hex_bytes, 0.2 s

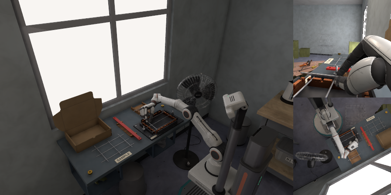R 12 1036 1350, -2 60 -80, -71 -57 -42, 0, tips 22 56 176, 23 78 178, 9 64 90, -14 61 80, -31 59 73. Base. Camera 1101, 0 51 86, 100 0 0

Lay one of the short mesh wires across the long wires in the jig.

7E97B982F81F8697C6FFF8008008008027F3800800800800800800800800800800800800800
